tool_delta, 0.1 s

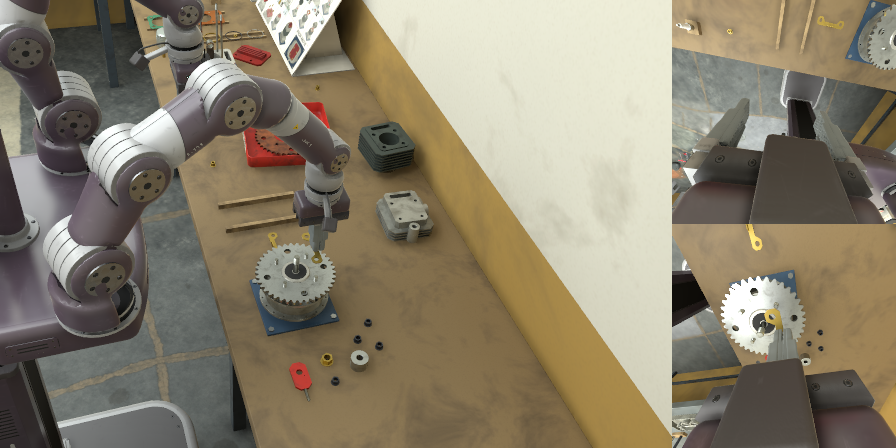R 52 1035 1028, -1 100 1, 95 1 32, 1. L -213 888 1225, 1 100 1, 32 1 -95, 94. Base. Camera 1199, 6 69 72, 100 -9 0

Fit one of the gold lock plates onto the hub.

R496502524499499500499 L500500500 B500500500
